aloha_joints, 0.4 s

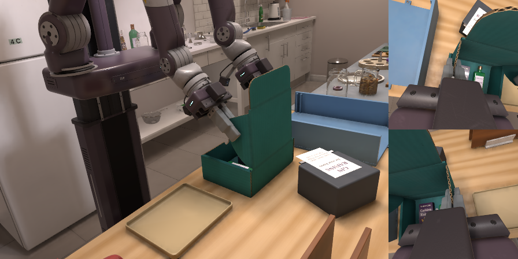R joints -19 28 38 102 24 -37 -7, 535 -88 999, 74 -1 -67, -2 -100 0, 7. L joints -16 34 19 110 31 -22 -14, 534 95 1010, 61 2 -79, 3 -100 0, 7. Torso joints 811. Base. Camera 905 -606 1283, -64 67 -39, 75 66 -9
[-0.284, 0.585, 0.334, 1.917, 0.536, -0.380, -0.251, 0.07, -0.325, 0.493, 0.658, 1.782, 0.427, -0.642, -0.116, 0.07, 0.811, 0.000, 0.000, 0.000]

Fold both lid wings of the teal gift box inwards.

[-0.294, 0.576, 0.370, 1.927, 0.492, -0.451, -0.197, 0.05, -0.332, 0.497, 0.684, 1.784, 0.408, -0.707, -0.097, 0.05, 0.811, 0.000, 0.000, 0.000]
